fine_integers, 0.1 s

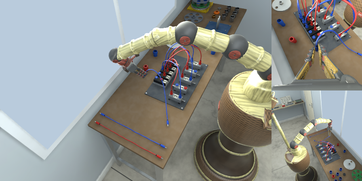R 717 -49 1023, -41 -36 -84, -71 70 5, 12. Base. Camera 378 822 2012, 27 -57 -78, -95 -30 -11
71690,-4900,102299,10083,-23813,2365,1199,0,0,0

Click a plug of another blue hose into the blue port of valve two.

69365,-8622,102164,11059,-21416,4305,15,0,13,3
